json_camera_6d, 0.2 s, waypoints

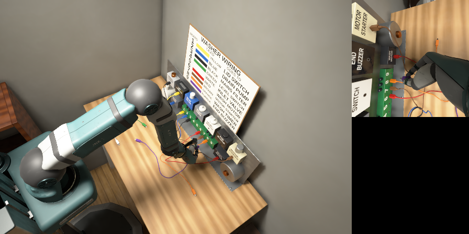R 98 154 1139, 40 -34 85, 23 94 27, 0, tips 15 35 124, 16 55 126, 7 44 63. Base. Camera 1134, 7 -59 -80
{"arm": {"position": [0.098, 0.154, 1.139], "rotation": [0.889, -0.088, -0.450, 0.227, 0.937, 0.266], "gripper": 0.000, "thumb": [0.015, 0.035, 0.124], "index": [0.016, 0.055, 0.126], "middle": [0.007, 0.044, 0.063]}, "base": [0.000, 0.000, 0.000]}

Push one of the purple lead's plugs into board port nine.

{"arm": {"position": [0.124, 0.156, 1.172], "rotation": [0.887, -0.092, -0.453, 0.234, 0.935, 0.267], "gripper": 0.000, "thumb": [0.018, 0.060, 0.113], "index": [0.021, 0.030, 0.114], "middle": [0.007, 0.045, 0.063]}, "base": [0.000, 0.000, 0.000]}
